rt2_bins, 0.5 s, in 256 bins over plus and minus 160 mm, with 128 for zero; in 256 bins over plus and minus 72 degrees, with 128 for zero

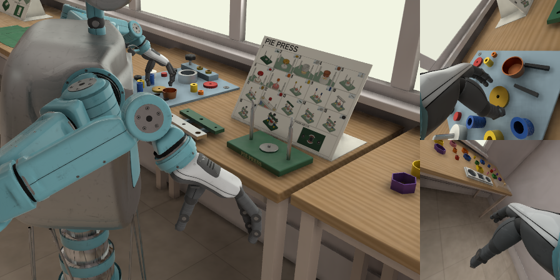R 271 -479 222, 0 0 -100, 96 -29 0, 96, tips 15 -12 123, 21 106 124, 4 106 125. L 249 718 42, -2 -1 -100, -100 -4 2, 68, tips 15 -6 124, 24 -88 126, 6 -88 125. Base. Camera 153 -1137 710, 14 89 -44, 99 -15 1

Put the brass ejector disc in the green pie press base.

0 128 128 128 128 128 128 0 128 128 128 128 128 128 128 128 128 127 128 118 128 128 128 75 128 128 128 128 128 128 128 128 128 128 128 128
